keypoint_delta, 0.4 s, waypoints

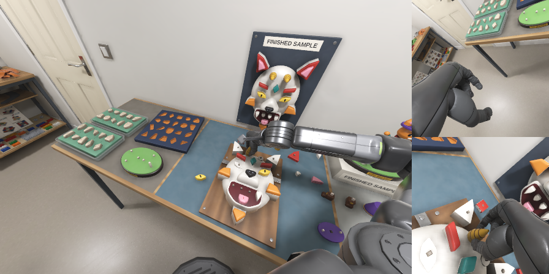R 196 471 432, 2 100 5, -10 -5 99, 8, tips 14 31 123, 15 63 125, 7 45 63, -10 43 56, -22 42 51. L -484 326 20, 0 100 0, 35 0 -94, 24, tips 15 -20 124, 15 -74 125, 6 -44 74, -10 -40 66, -21 -39 59. Base. Camera 550, 1 67 74, 100 -1 0

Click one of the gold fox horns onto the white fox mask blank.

R501499501501499493500499502t500498500i501501500m500500500r500500500l500500500 L501499502t500500500i500500500m500500501r500500499l501500500 B500500500
